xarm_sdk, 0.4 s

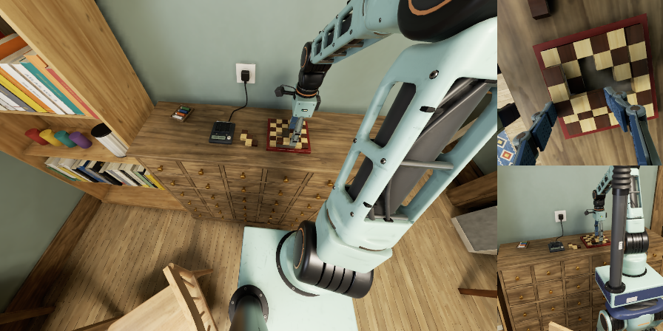R 471 12 60, 0 -1 -100, 100 0 0, 76. Base. Head 6 57. Camera -11 142 547, 54 5 -84, 10 -100 0
arm.set_servo_cartesian([471.1, 11.7, 59.7, 179.7, 0.4, 90.1])
arm.set_gripper_position(468)
base.move(0.0, 0.0, 0.0)
head.move(5.7, 57.2)

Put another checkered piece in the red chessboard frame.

arm.set_servo_cartesian([471.1, 12.4, 49.6, 179.8, 0.0, 90.1])
arm.set_gripper_position(409)
base.move(-0.1, -0.1, 0.0)
